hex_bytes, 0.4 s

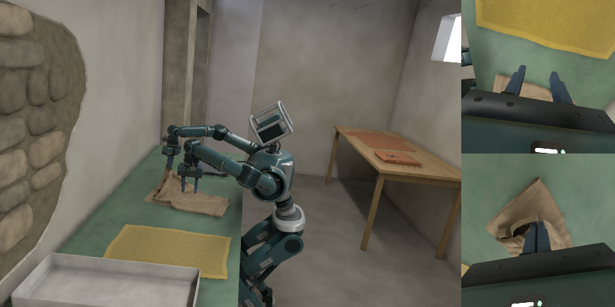R -287 713 1855, -7 100 3, 57 2 82, 2. L -125 655 1409, 0 100 0, -100 0 6, 46. Base. Camera 866, 3 31 95, 100 -10 0

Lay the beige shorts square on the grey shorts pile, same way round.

94D89695B84C8456CDFE080080080080080080095D800800800
